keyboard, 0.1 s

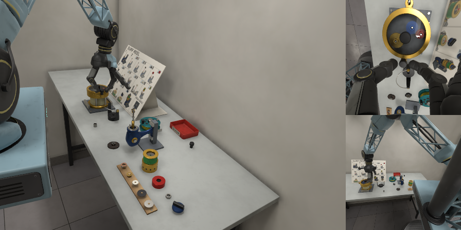R -295 479 1108, -8 99 -6, 82 10 57, 26, tips 0 -26 176, 30 125 157, 0 24 178, -30 125 157. Camera 603, 5 47 88, 99 -11 0

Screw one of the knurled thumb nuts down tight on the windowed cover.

> e1 x10 thumb 0 2 0 middle 0 -2 0
